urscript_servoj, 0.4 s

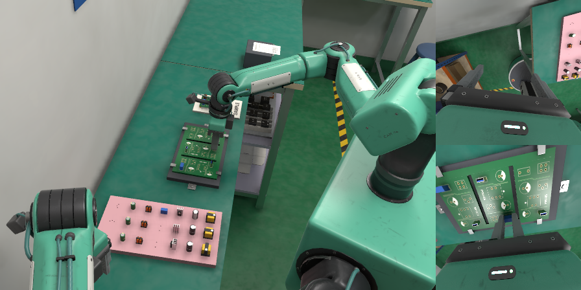R joints 90 58 -98 111 -93 82 32, 538 -296 42, 0 0 -100, 37 -93 0, 17. L joints 109 75 -89 122 104 -103 49, 440 375 223, 0 0 -100, 0 -100 0, 110. Torso joints 544. Camera 109 632 915, 31 -69 -65, -86 -49 11
servoj([1.5750, 1.0127, -1.7142, 1.9425, -1.6263, 1.4357, 0.5545]) # right
rq_move(216) # right
servoj([1.9004, 1.3132, -1.5604, 2.1319, 1.8212, -1.8020, 0.8490]) # left
rq_move(0) # left
set_torso([0.544])

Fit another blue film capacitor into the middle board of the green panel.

servoj([1.5682, 1.0120, -1.7161, 1.9423, -1.6325, 1.4299, 0.5561]) # right
rq_move(255) # right
servoj([1.9010, 1.3140, -1.5600, 2.1330, 1.8215, -1.8022, 0.8496]) # left
